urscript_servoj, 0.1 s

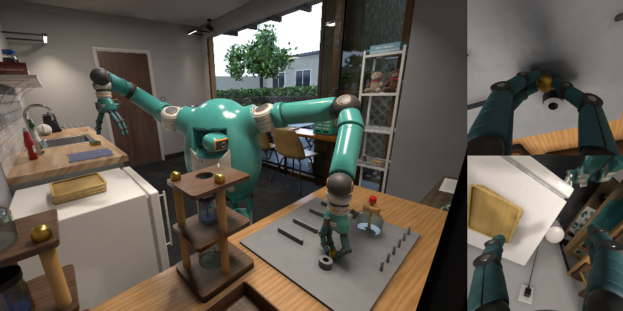R joints 74 126 -43 123 126 -99 -64, 249 -421 1157, 0 -1 -100, 0 100 -1, 126, tips 0 -75 146, 12 74 147, -12 74 147. L joints 77 95 -108 98 -82 46 52, 352 516 796, 1 1 -100, 80 60 1, 17, tips 0 18 145, 12 -14 146, -12 -17 146. Torso joints 479. Base. Camera 1029 420 1315, -91 -31 -28, -31 95 -5
servoj([1.2949, 2.2027, -0.7500, 2.1382, 2.1907, -1.7217, -1.1255]) # right
rq_move(0) # right
set_thumb([0.000, -0.075, 0.146]) # right
set_index([0.012, 0.074, 0.147]) # right
set_middle([-0.012, 0.074, 0.147]) # right
servoj([1.3469, 1.6531, -1.8840, 1.7178, -1.4338, 0.8009, 0.9110]) # left
rq_move(221) # left
set_thumb([0.000, 0.018, 0.145]) # left
set_index([0.012, -0.014, 0.146]) # left
set_middle([-0.012, -0.017, 0.146]) # left
set_torso([0.479])
set_base([0.000, 0.000, 0.0000])

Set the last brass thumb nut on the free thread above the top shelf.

servoj([1.2947, 2.2029, -0.7509, 2.1382, 2.1905, -1.7212, -1.1262]) # right
servoj([1.4016, 1.7252, -1.8464, 1.7686, -1.4224, 0.8949, 0.9225]) # left
rq_move(251) # left
set_thumb([0.000, 0.003, 0.139]) # left
set_index([0.012, -0.003, 0.142]) # left
set_middle([-0.012, -0.004, 0.142]) # left
set_base([0.000, 0.000, -0.0001])
